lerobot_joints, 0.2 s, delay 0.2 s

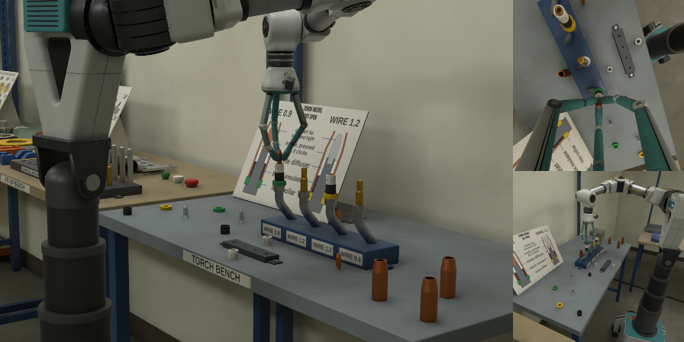R joints 104 30 -111 92 -79 75 121, 520 -62 193, 0 0 -100, -46 89 0, 5, tips 0 -9 199, 8 5 199, -8 5 199. Torso joints 429. Base. Camera -884 -1366 482, 70 69 -17, 70 -71 1
{"j1.pos": 104.3, "j2.pos": 30.4, "j3.pos": -111.5, "j4.pos": 92.4, "j5.pos": -78.8, "j6.pos": 75.4, "j7.pos": 120.7, "grip.pos": 3, "thumb_x.pos": 0.0, "thumb_y.pos": -8.7, "thumb_z.pos": 198.7, "index_x.pos": 8.4, "index_y.pos": 4.6, "index_z.pos": 199.2, "middle_x.pos": -7.6, "middle_y.pos": 4.9, "middle_z.pos": 198.9, "t1.pos": 428.7, "forward.pos": 0.0, "left.pos": 0.0, "turn_left.pos": 0.0}

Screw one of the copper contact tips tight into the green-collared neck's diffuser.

{"j1.pos": 106.3, "j2.pos": 29.8, "j3.pos": -114.2, "j4.pos": 92.4, "j5.pos": -76.9, "j6.pos": 73.7, "j7.pos": 157.5, "grip.pos": 1, "thumb_x.pos": 0.0, "thumb_y.pos": -9.9, "thumb_z.pos": 198.7, "index_x.pos": 9.4, "index_y.pos": 4.6, "index_z.pos": 199.1, "middle_x.pos": -7.8, "middle_y.pos": 5.7, "middle_z.pos": 198.8, "t1.pos": 428.4, "forward.pos": 0.0, "left.pos": 0.0, "turn_left.pos": 0.0}
